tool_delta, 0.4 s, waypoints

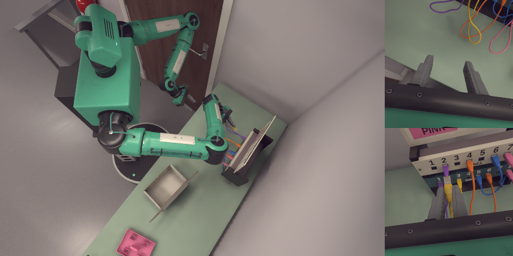R 281 1171 456, 67 56 -49, -59 1 -81, 12. L 44 1169 593, 67 70 -23, -31 -1 -95, 52. Base. Camera 1396, 4 93 36, 100 -4 0

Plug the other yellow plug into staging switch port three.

R489462519504497498488 L501500500500500500500 B500500500
